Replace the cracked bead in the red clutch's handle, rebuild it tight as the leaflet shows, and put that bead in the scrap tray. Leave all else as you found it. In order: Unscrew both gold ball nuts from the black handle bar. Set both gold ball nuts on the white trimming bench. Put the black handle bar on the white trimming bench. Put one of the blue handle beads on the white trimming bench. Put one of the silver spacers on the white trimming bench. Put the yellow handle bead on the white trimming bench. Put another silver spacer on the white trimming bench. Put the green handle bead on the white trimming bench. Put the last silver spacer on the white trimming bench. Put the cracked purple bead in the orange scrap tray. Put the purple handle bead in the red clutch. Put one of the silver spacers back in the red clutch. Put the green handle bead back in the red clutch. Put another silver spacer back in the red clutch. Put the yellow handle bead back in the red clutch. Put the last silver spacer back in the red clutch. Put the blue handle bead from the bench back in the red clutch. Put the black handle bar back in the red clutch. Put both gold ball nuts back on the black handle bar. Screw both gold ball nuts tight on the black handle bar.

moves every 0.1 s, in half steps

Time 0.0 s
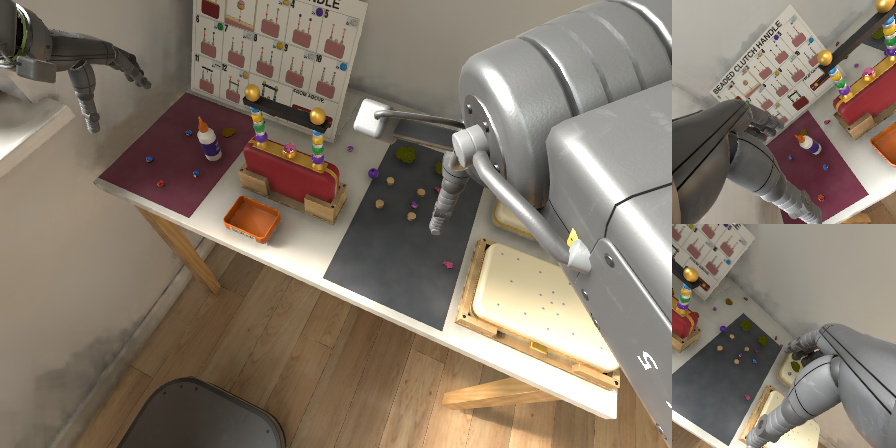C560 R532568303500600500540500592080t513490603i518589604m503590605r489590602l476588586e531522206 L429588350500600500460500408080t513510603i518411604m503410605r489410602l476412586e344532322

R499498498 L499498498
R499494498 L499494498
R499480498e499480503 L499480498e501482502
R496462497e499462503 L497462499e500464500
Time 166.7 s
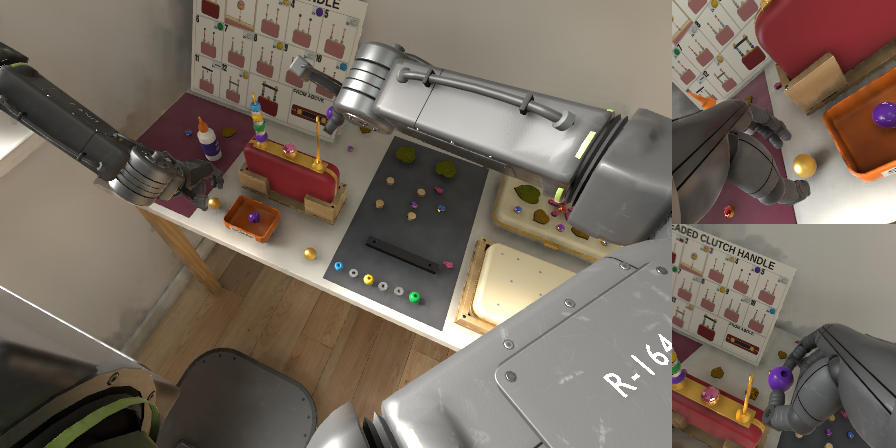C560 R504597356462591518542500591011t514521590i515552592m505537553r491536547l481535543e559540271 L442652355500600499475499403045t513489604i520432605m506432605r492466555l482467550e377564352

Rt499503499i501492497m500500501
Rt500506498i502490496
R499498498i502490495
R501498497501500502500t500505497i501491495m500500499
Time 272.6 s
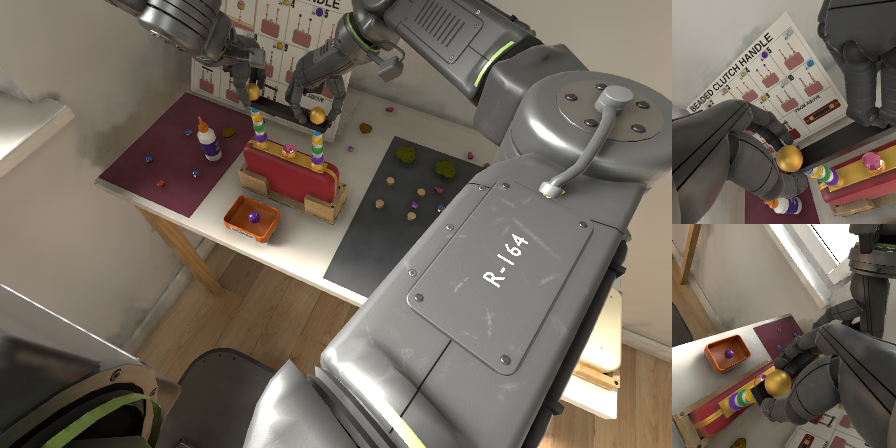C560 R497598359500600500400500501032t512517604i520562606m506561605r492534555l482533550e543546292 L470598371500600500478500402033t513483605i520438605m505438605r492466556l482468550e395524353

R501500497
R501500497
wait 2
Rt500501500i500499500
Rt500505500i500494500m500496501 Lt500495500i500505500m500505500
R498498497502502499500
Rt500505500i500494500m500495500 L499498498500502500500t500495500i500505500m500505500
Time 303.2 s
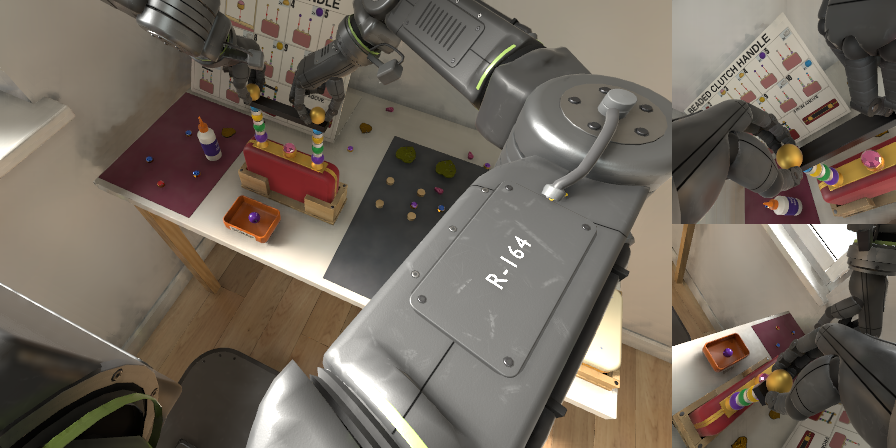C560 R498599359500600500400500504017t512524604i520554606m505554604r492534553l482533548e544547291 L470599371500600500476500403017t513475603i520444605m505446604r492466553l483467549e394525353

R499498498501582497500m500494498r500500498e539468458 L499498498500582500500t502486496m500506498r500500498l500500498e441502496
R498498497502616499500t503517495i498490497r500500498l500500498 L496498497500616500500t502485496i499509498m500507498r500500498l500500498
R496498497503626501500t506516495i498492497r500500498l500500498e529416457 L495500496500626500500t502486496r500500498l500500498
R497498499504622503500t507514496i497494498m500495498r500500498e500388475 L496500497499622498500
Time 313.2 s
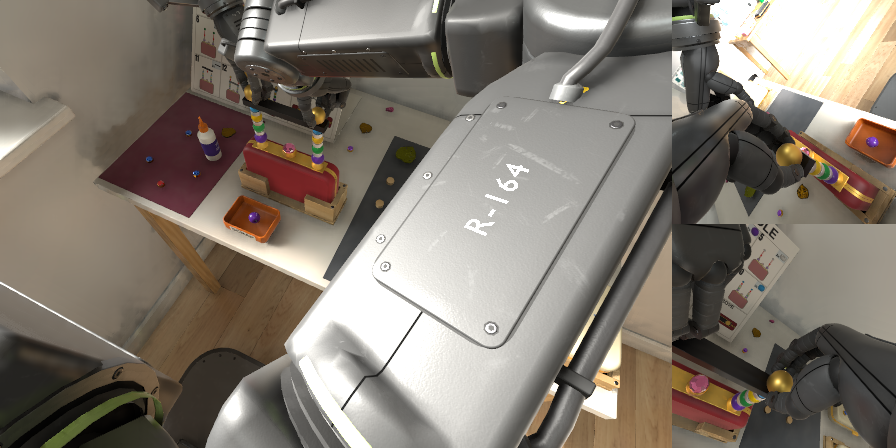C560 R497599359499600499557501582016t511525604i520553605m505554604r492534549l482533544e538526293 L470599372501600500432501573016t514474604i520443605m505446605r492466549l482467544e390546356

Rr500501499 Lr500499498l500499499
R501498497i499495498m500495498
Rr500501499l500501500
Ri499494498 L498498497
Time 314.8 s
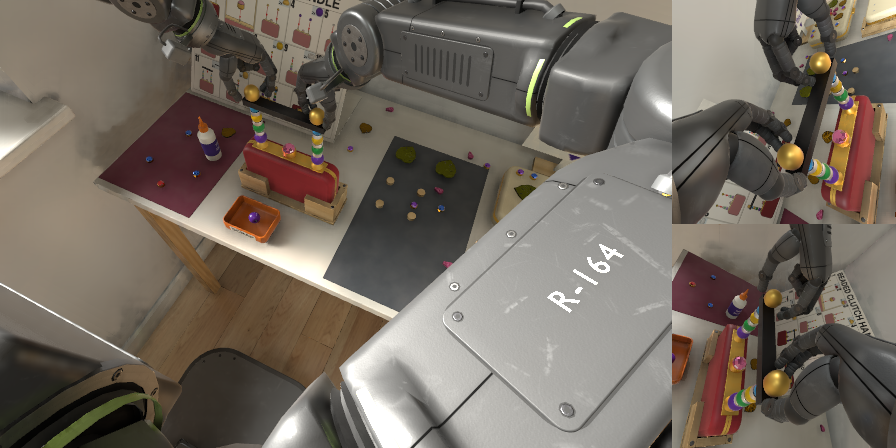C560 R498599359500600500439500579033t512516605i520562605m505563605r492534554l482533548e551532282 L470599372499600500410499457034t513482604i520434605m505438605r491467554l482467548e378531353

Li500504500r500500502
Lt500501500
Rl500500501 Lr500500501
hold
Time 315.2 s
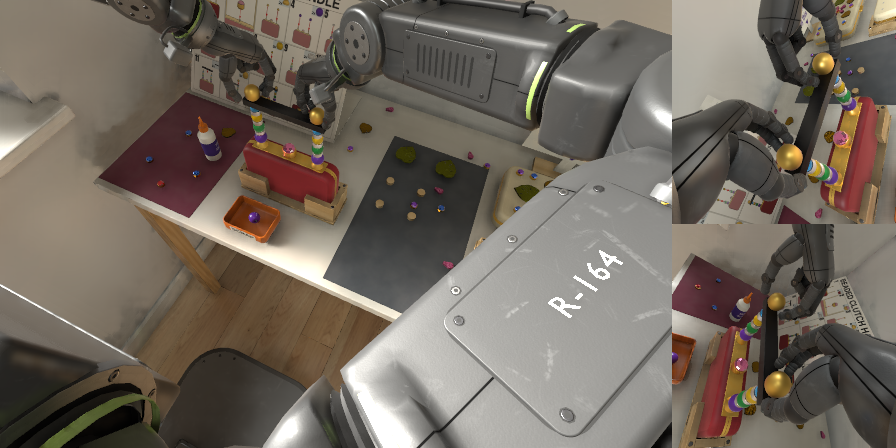C560 R497599359500600500437500578033t513517605i520562605m505562605r492534555l482533550e551533281 L470599371500600500411500455032t513483604i520438605m505438605r492466555l482467550e378531353

hold
hold
L501498497
hold
L501498497
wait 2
Rt500504500i500497501m500497501 Lt500496500i500503500m500504500
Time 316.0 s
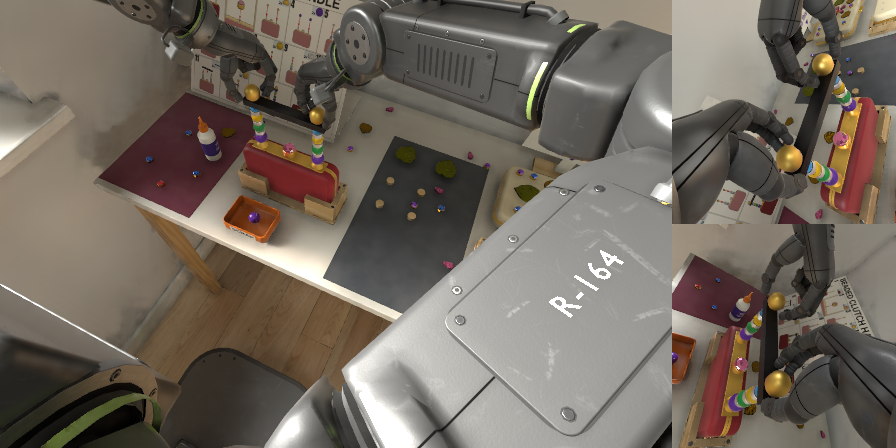C560 R497599359500600500437500578033t513517605i520562605m505562605r492534555l482533550e551533281 L470599371500600500411500455032t513483604i520438605m505438605r492466556l482467550e378531353

R501500497499502498500t500506500i500496501m500496501 Lt500495500i500504500m500505500
Ri500495500m500495500 L499498498502502499500i500504500m500505500
R499498498499504498500t500505500i500493500m500494500 Lt500496500i500504500m500505500
R499498498t500502499i500496499m500498499 L499498498500504500500t500496500i500504500m500504500
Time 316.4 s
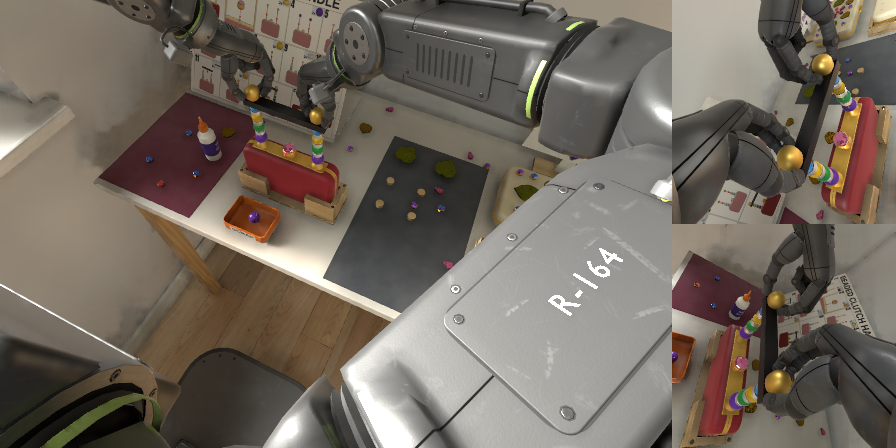C560 R498599359500600499438501579021t513522605i520556606m505556605r492534555l482533550e551533282 L470599371500600500410500456021t513478604i520443605m505444605r492466556l482467550e378531353

R499498498500504500500t500507498i500496499m500497499r500500499l500500499 Lt500499500i500502500m500501500
Rt501513496i499494498m500496498r500500497l501500498 L499500498500504500500t500494499i499502500m500503499r500500499
R498498497500508500500t501512497 L498500497500508500500t501488496i499505498m500506497r500500497l501500498
R498498497500536500500t501512497i499493498m500496499l501500498 L498500497500538500500t501483495i499507498m500508497
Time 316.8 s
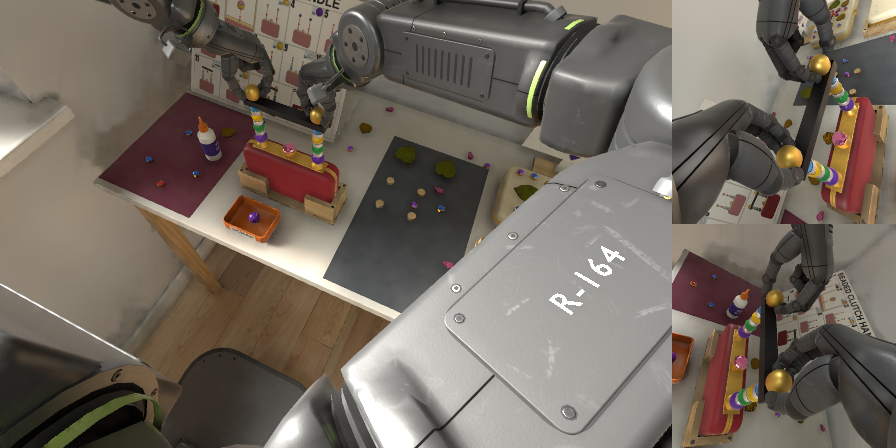C560 R498599359500600499441501581018t512524604i520555605m505554604r492534553l483533548e551532282 L470599371500600500409500459017t513475604i520444605m505446605r492466554l482467549e378531353

R496498497500570500500r500500498l500500498e491482505 L498498497500570500500i499507498
R496498497500598500500t502511497r500500498l500500498e491498512 L499498498500598500500i499509498m500508497r500500498l501500498e500566509
R497498499502618499500t504513496i499493498m500495498r499500498l500500498 L500498500500616500500r500500498
R498498501502630499500t505515496i499492498m500494498r499500498l500500498 L500498500499630498500t499485495r500500498l500500498
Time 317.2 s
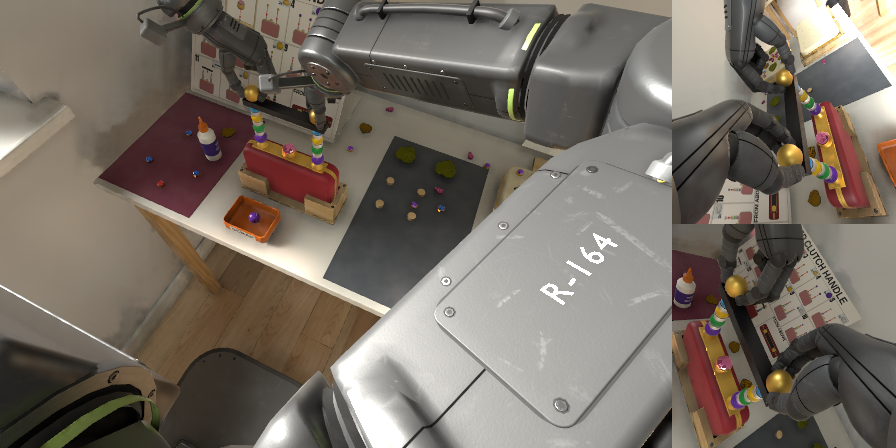C560 R497599358500600498495502600017t511525604i520554605m505554604r492533550l482533546e549530283 L470599372498600500401498515016t515474604i520444605m505446605r492466551l483467546e378539354

R498498501503638498500t505516495m500493497r500500498e440492561 L499498498498638497500t498485495r500500498l500500498e579558515
R497498499503628498500i498491498r500501498l500501498e417470569 L500498496498630497500
R496496497503588498500m499494498e431464549 L500498496498588497500r500500498l500499498
Rt505517495 L500498496499544498500
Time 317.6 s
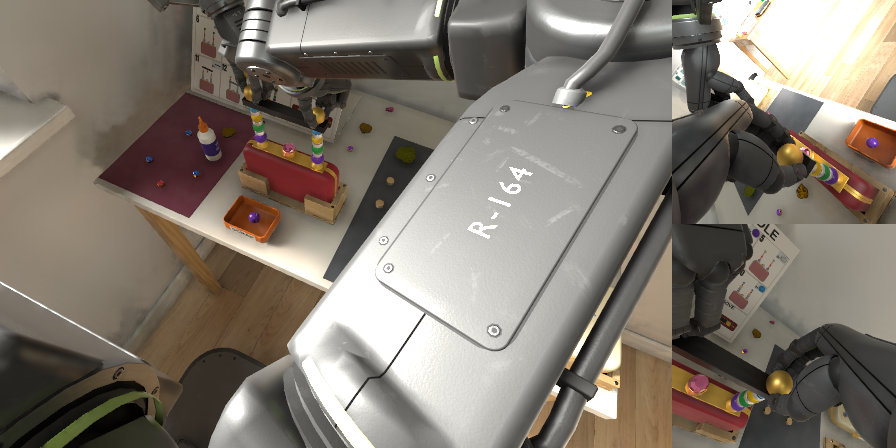C560 R497599359499600500557500582016t509524604i520553605m505553604r492534548l482534544e539527293 L470599372500600499431501573016t517475604i520444605m505447604r492466549l482467544e390547356

Rt508517495i498494498r500501499l500501499 Lt495485495r500499498
R501498497499504498500t510515496m500495498
Rt510514496i499495498m500496498r500501499 Lt492485495m500506498l500499499
Rt509512497i499496498 Lt494487495i499507498m500505498
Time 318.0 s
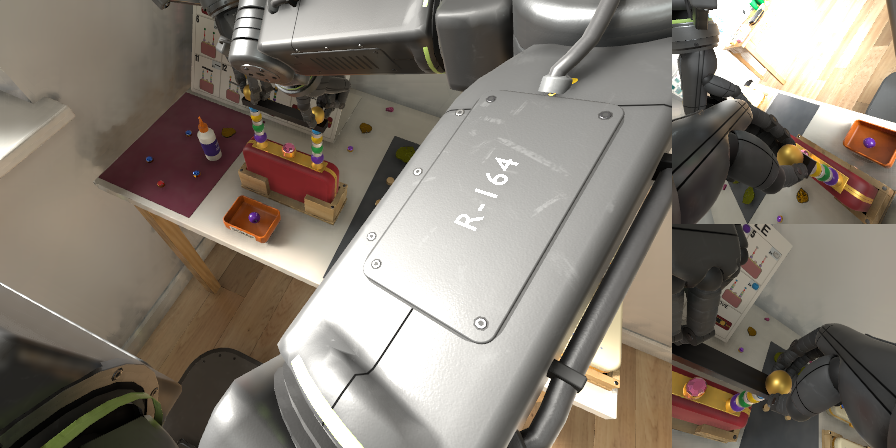C560 R497599359500600500560500580017t509524604i520553605m505554604r492535547l482535543e537525294 L470599372500600499434501575016t517475604i520445605m504447605r492466548l482466543e392547356

Rt504506499i500498499m500498499 Lt497494498i500503499m500502499
R498498497498498501500t499500500i500499500m500500501e496490500 L498498497502498499500t501500500i500499500m500500499l500501501
R498500497498464501500t499499500i500501500m500501500e513490486 L498498497502464499500t501500500i500498500m500499500
R499500498497416499500t500498500m500502500 L499498498503418501500t501501500i500497500m500499500
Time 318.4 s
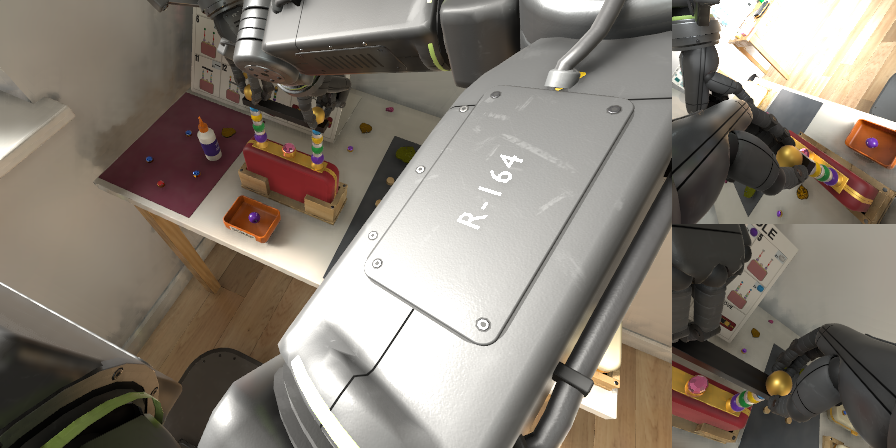C560 R497599359500600499551501586020t508522604i520555605m505555605r492535547l482535543e537524293 L470599372500600500426500567020t517477604i520444605m504445605r492466548l482466544e390547356

R500500496499380498500t500498500i500502500m500503500e561500445 L498498497501380502500t501502500i500497500m500498500e419460486
R502498495500366500500t500496500i500504500m500504500 L498498497500366500500t501504500i500496500m500497499
R502498495501370502500t502495500i500506500m500506500r500500501l501498502 L500498496501370497500t498505500i500494500m501494500r500501503l501501503
R503498498502382503500t503496500i500505500m500504500r500499505l500499504 L500498496502382495500t496504500i500494500m501494500e481422486
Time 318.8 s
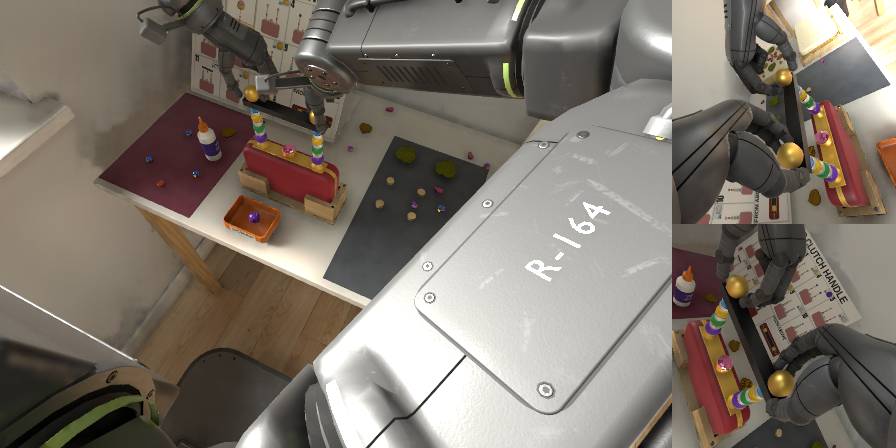C560 R497599358501600497486503599028t508519604i520559605m505559605r492535547l482534543e546524284 L470599372498600501400498506027t518480604i520440605m504441605r492466548l482467544e378538354

R502496503504394503500t504498500i500503500e533556482 L501498493500394496500t496503500m501497500r499499504l500500502e495452491
R502496503505418504500l500500502 L502498495500420496500t497502500m500499500r500500504l500500503
R502498499502452503500r500500502l500500501 L503496496501452497500t498501500i500500501e501508502
R501498497r500500502l500500501 Li500502500r500501503l500500503
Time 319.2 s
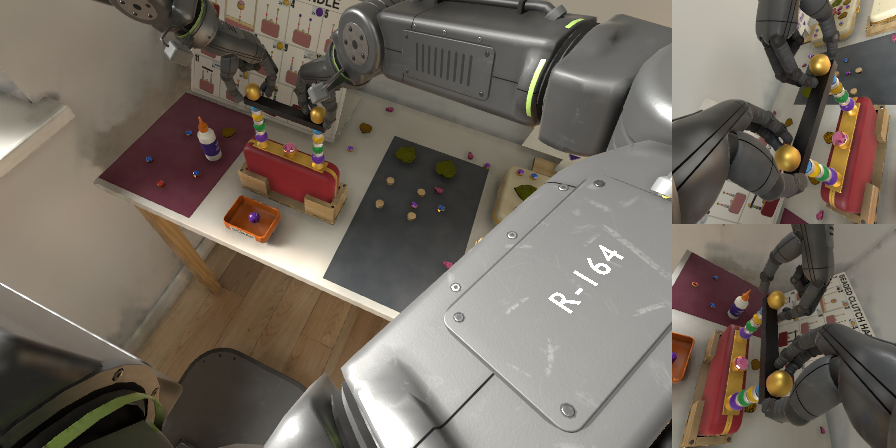C560 R498599359500600499438501578032t512517604i520562605m505561605r492534552l482533547e551532282 L470599371500600500411500455033t513483604i520435606m505438605r492466554l482467549e378532353

Rl500500501 Li500503500
Rr500500502l500500501 Lr500500501
Rl500500501
Rr500500502l501500502 L499500498
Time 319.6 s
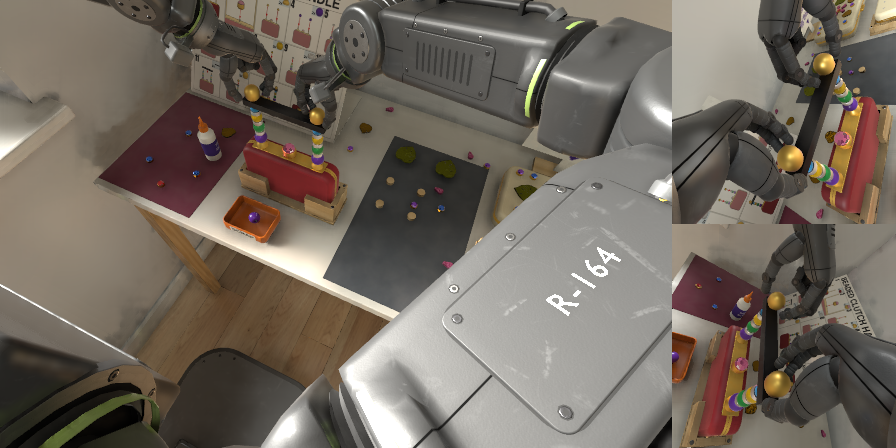C560 R497599359500600499437501578032t512517604i520562605m505561605r492534555l482533548e551533282 L470599371500600500411500454032t513483604i520438605m505438605r492467555l482467550e377533353

Rt500504500i500495500m500496500 Lt500495500i500505500m500504500
L499500498500502500500
R498498497502502499500t500504500i500495500m500496500 Li500505500m500504500
Rt500503500i500495500m500496500 L496498497499504498500t500496500i500505500m500504500
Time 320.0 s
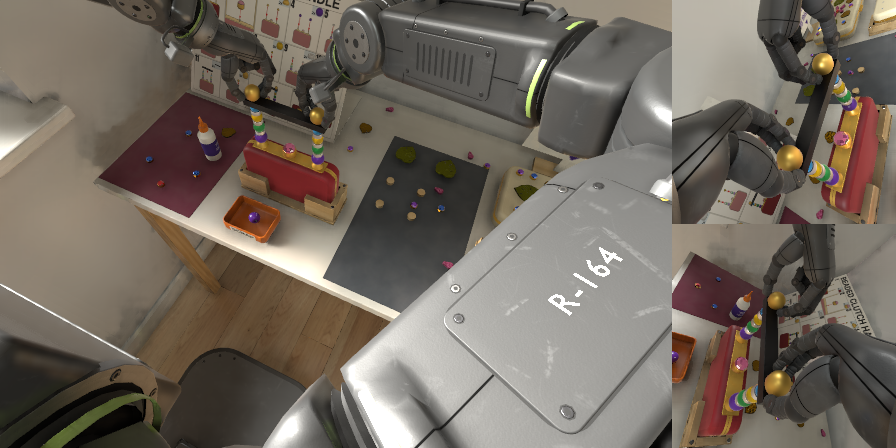C560 R497599359500600500438500578024t512521604i520557605m505557605r492534556l482533550e551533282 L470599371500600500411500455023t513479604i520443605m505442605r492467555l482467550e377533353

R498498497500504500500t500503500m500496500 Lt500496500m500504500
Rt500499500i499500500m500501500 Lt500499500i500501500m500499500
R499500498500504500500t501505499i500498499m500499499r500500499 L499500498500502500500t500494498i499504498m500501499r500499499l500500499
Rt501512497i499495498m500496498r500500497l500500498 L499500498500504500500t501489496i499507498m500504498r500500497l501500498
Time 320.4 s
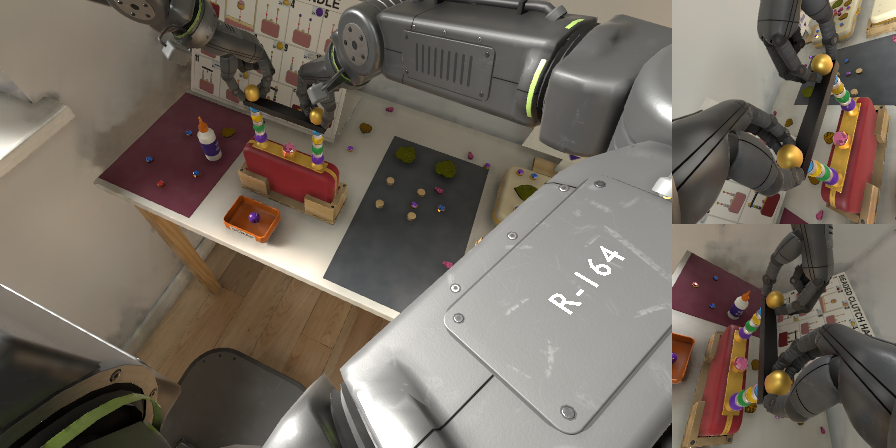C560 R498599359500600500439500580020t512522604i520555605m505555604r492534555l482533550e551532282 L470599371500600500410500457019t513476604i520444605m505444604r492466555l482467549e377533353

R499500498500524500500t502517495i499492497m500493497e495488503 L499500498501526502500t501487496i499508498m500506498
R498500497500558500500i499493498m500494498l500500498e493484504 L499498498500558500500t501487496i499509497m500506498r500500498l501500498
R497498495500588500500t502516495i499492498m500494498r500500498l500500498 L499498498500586500500i499510497r500500498l500500498
R496498497502610499500r500500498 L499498498500608500500t500486496r500500498l500500498
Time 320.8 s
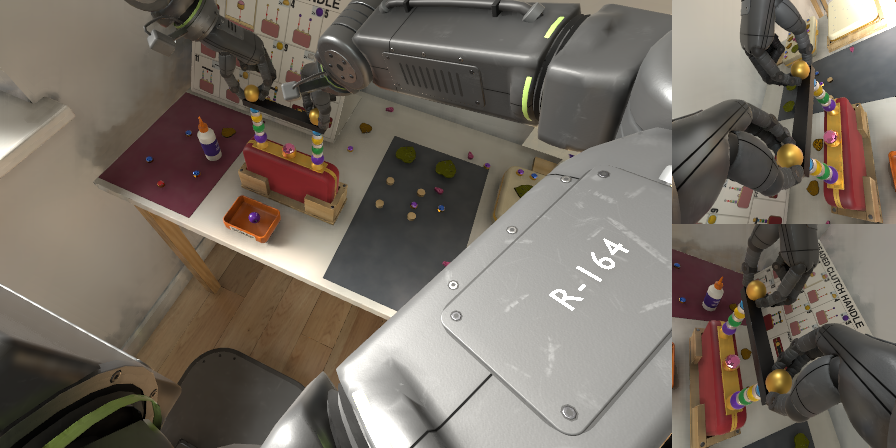C560 R497599358500600499470502595017t511524603i520554605m505554604r492534552l482533547e550530282 L470599372499600500401499490017t515475604i520444605m505446604r492466552l483467547e377535353

R497498499502624499500t503515496r500500498l500500498 L500498500499624498500i499511497r500500498l500500498
R498498501502636499500m500493498r500500498e445496558 L499498498499636498500r500500498
R498498501502638499500e420476570 L499498498498640497500r500500498l500499498
R498496501503606498500t505515496r500500498l500501498e425468558 L500498496498608497500t496487496
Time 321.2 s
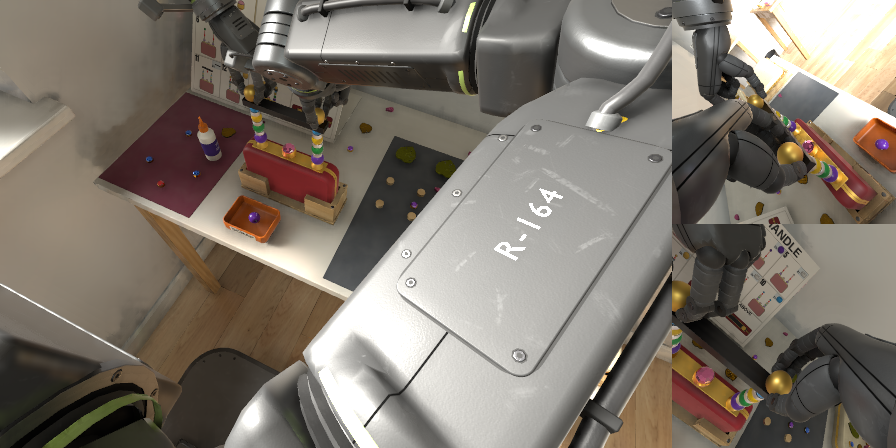C560 R497599359499600499545502589017t510523604i520552604m505553604r492534550l482533545e543528290 L470599372500600501422499562015t519473604i521443605m504448603r492467549l482466545e385546356

R499496498503560496500 L499498494496562497500
R499496498501524497500t506517494i499495498m500495498r500501498 Lt493487496i498512497m501502500r499499499l500499499
Lt496487495i498514496m501500500
R499498498t507519494i499496499m500496498l500501499 Lt496486495i498516496m501501500l500499499
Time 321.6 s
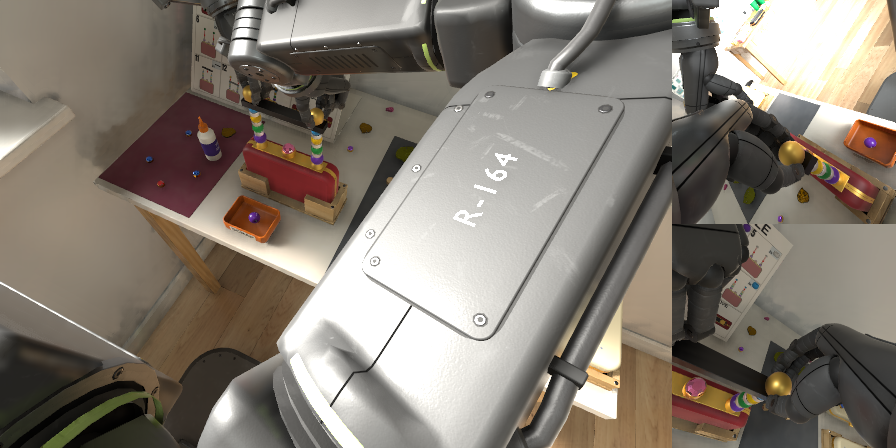C560 R497599359500600500560500580017t510522604i520551604m505552604r492535548l482534543e536525294 L470599372501600499433501575014t515473604i520443606m505450603r491466548l482465543e392548356

Li498514496r500499499
Rt506516496i499497499m500497499r499501499 Lt496488496i499511497
Rt502507499i500498500m500499500 Lt498495499i500505499
Rt499500500i500500499m500501500r500500501l500499501 L497498495503502501500t500501500i500499500m500499500r500501501
Rt500499500i500501500r501499501 Li500499500m500498500
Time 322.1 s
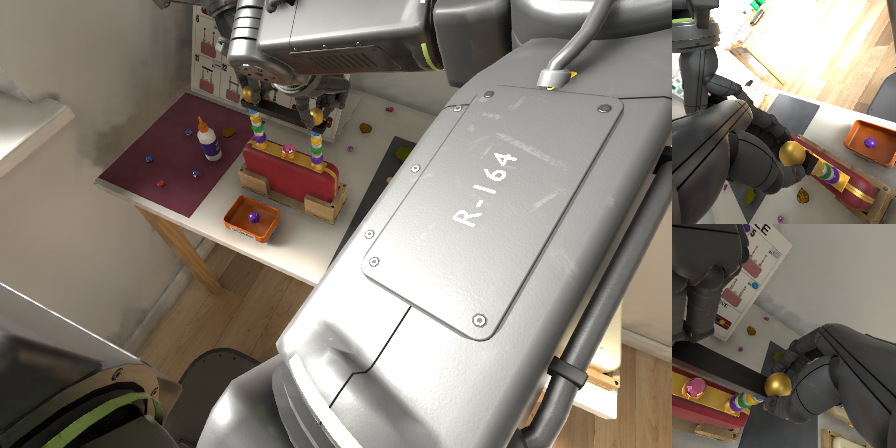C560 R497599359500600500560500580019t510520604i520551604m505552604r491536547l482535543e536525294 L470599372501600499434501575016t515475604i520442606m505450603r492465547l482465543e392548356

Rt500500499i500503500m500502500 Lt500501500i500498500m500497500
Rt501500499i500503500m500503500 Lt500502500i500498500m500497500
Rt501498499i500505500m500506500 Lt500505500i500496499m500494500l500501501
Rt502493500i500511501m500512501r500499502l501499503 Lt499511500i500491499m500485501r500500502l500502502
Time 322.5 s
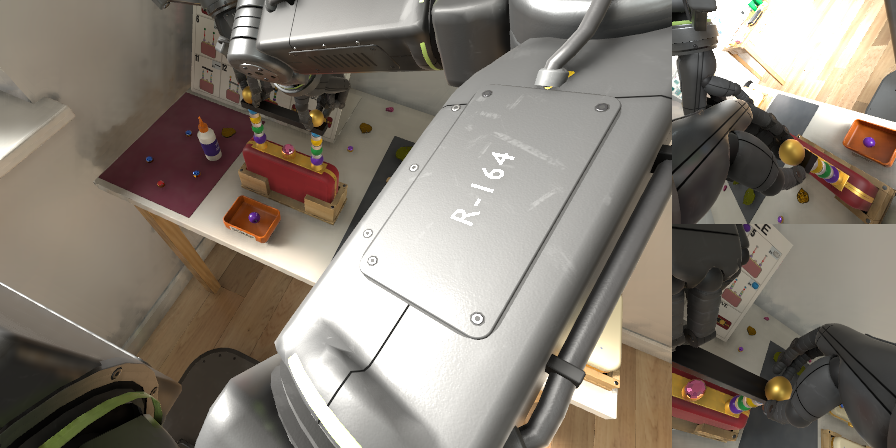C560 R497599359500600500560500580025t509517604i520554604m505555604r492535548l482534544e536525294 L470599372500600500434501575020t515476604i520439606m504448603r492466548l482465543e392548356

Rt503486500i500517501m500516501r499499505l500499503 Lt498516500i500486499m501477501r500499504l501502503
Rt502486501i500517501m500517501 Lt498517500i500486500m501478501r500500504l500501504
Rt501491500i500512500l500500501 Li500492500m501489501
Rt500497500r500500502l500500501 Lr500500502l500501502
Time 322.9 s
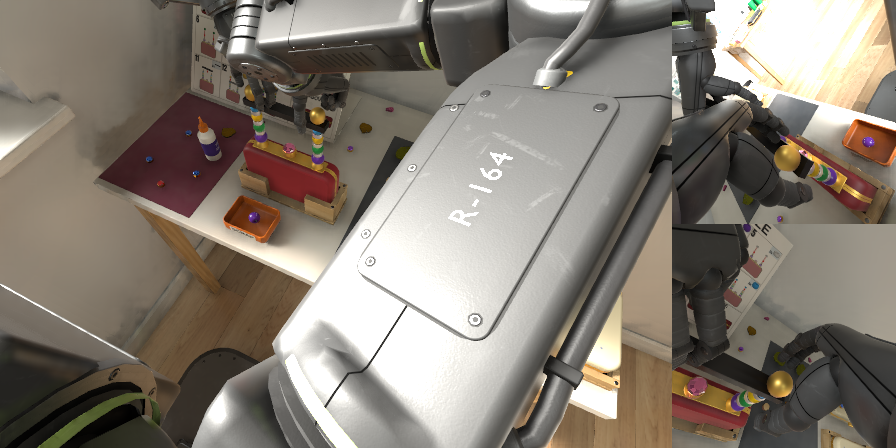C560 R497599359500600500560500580059t512502604i520574605m505575605r492534553l482533547e536525294 L470599372500600500434500575059t513495604i520423605m505422605r492466552l482467547e392547356

Rr500500502l500500501 Lt500503500m500501500r500500502l500500501
Rl500500501 Ll501500501
Rl500500501 Lr500500502l501500501
Rr500500501l501500501 Ll500500502
Rl501500501 L499498498l500500501
R501484497l500500501e495480496 L499482498
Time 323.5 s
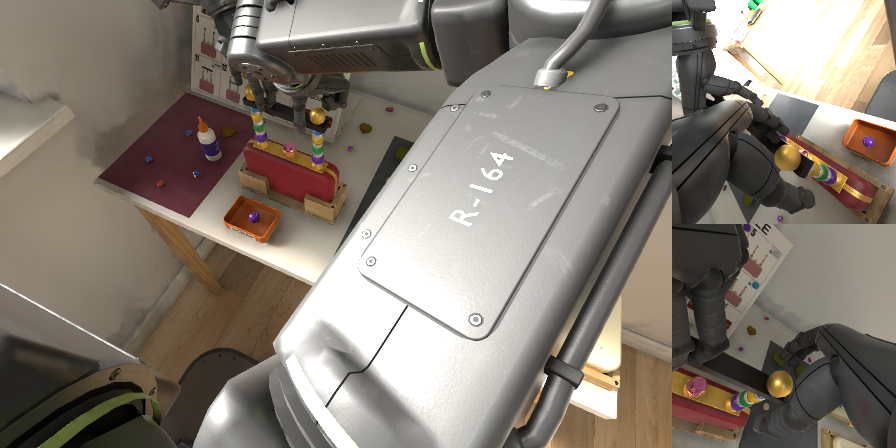C560 R497599359500600499560500580062t512502604i520576605m505576605r492534555l482533549e536525294 L470599372500600500434500575062t513498604i520423605m505423605r492466555l482467550e392547356

R500464496l500500501e487460493 L498464497e503472501
R501444486e494446481 L488444491e490460499
R503436469e506448469 L475436480e472458499
R508434448e512440457 L457436469
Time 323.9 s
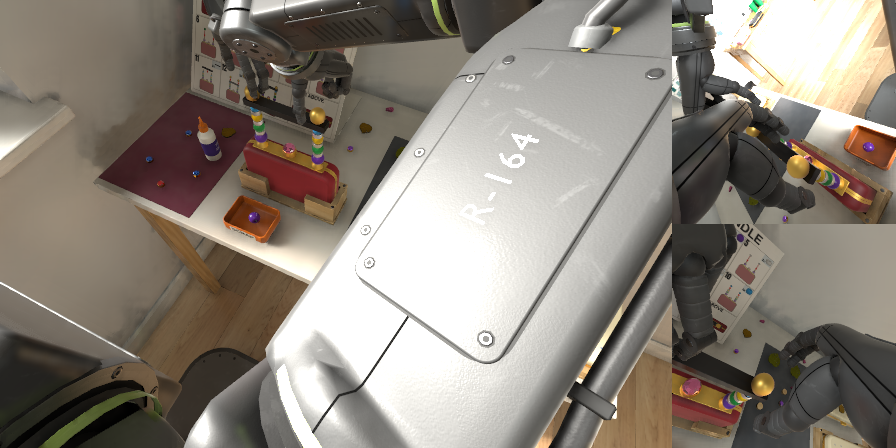C560 R497590356500600500560500580062t512502604i520576605m505576605r492534556l482533549e535517291 L467590370500600500434500575062t513498604i520423605m505423605r492466555l482467550e389542356

R509438433l500500501e515436448 L446440461
R511444425e519442444 L438444459
R510446423e517444440 L437446457e433464482
R511454432e509446442 L444454460498500501500e444466481
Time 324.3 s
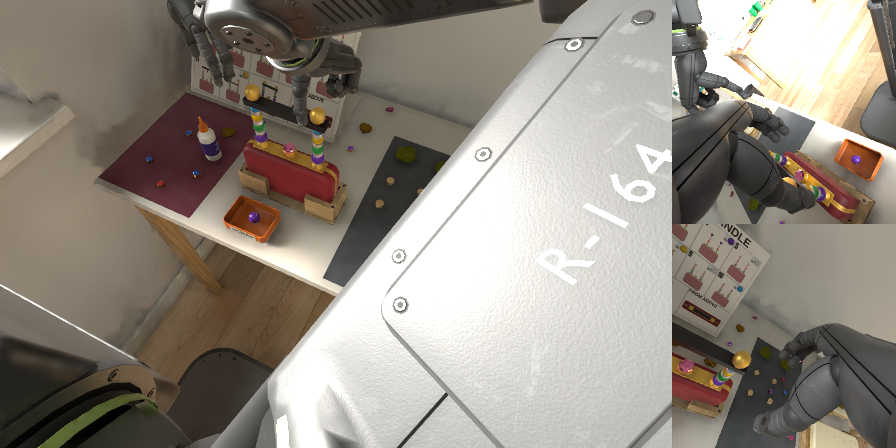C560 R499580344500600500560500580062t512502604i520576605m505576605r492534556l482533550e538506281 L457580364501600501434500575062t513498604i520423605m505423605r492466555l482467550e377536354

R510462444e502454451 L455462468e456474483
R506476465 L470476480
R504488482
L497496495
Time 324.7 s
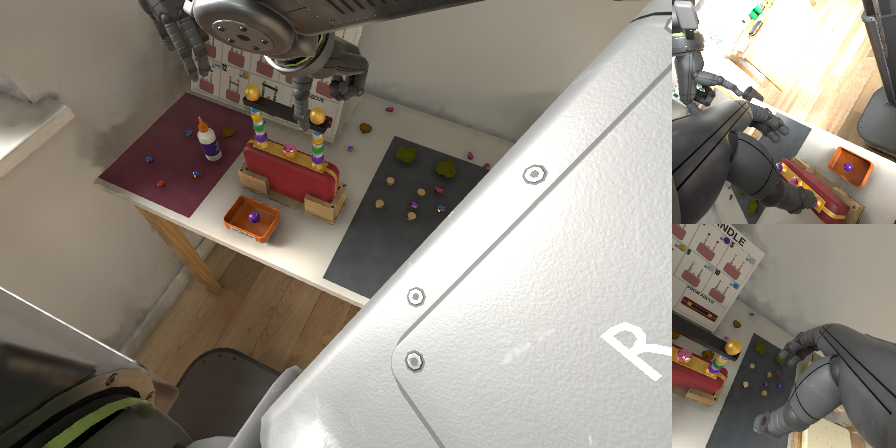C560 R500576338500600500560500580062t512502604i520576605m505576605r492534556l482533550e539500275 L452576360500600500434500575062t513498604i520423605m505423605r492466555l482467550e371533351

hold
hold
R500498496
hold
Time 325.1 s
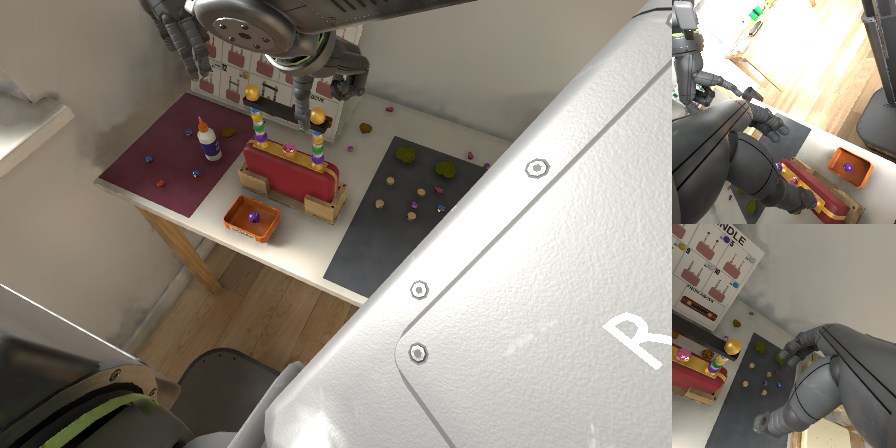C560 R500576338500600499560500580062t512502604i520576605m505576605r492534556l482533550e539500275 L452576360500600500434500575062t513498604i520423605m505423605r492466555l482467550e371533351

hold
R500498496
hold
hold
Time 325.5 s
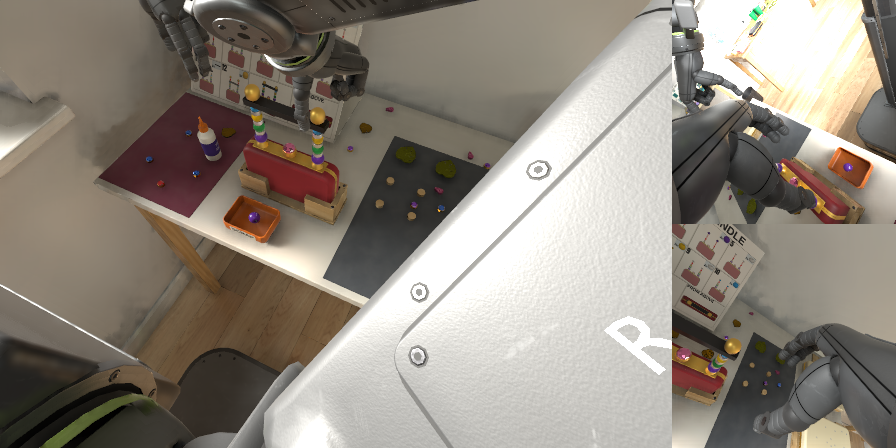C560 R500576338500600499560500580062t512502604i520576605m505576605r492534556l482533550e539500274 L452576360500600500434500575062t513498604i520423605m505423605r492466555l482467550e371533351

hold
hold
L499498498
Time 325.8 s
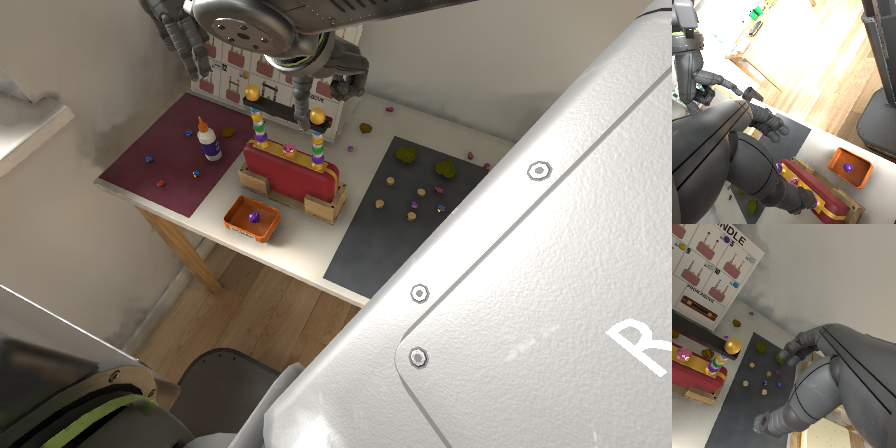C560 R500576338500600499560500580062t512502604i520576605m505576605r492534556l482533550e539500274 L452576360500600500434500575062t513498604i520423605m505423605r492466555l482467550e371533351

done
